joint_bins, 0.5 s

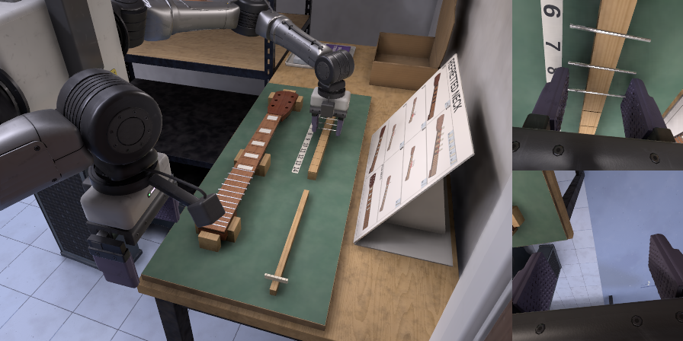R joints 117 68 -101 129 -74 94 -119, 380 -300 274, 0 0 -100, 0 -100 0, 94. L joints 72 60 -84 97 80 -81 -54, 519 372 51, 0 0 -100, 100 -3 0, 54. Torso joints 334. Base. Camera 606 -572 638, -23 75 -62, 96 29 -1

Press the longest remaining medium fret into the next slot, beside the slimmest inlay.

128 128 128 128 128 128 128 255 136 130 134 160 132 111 156 117 128 128 128 128
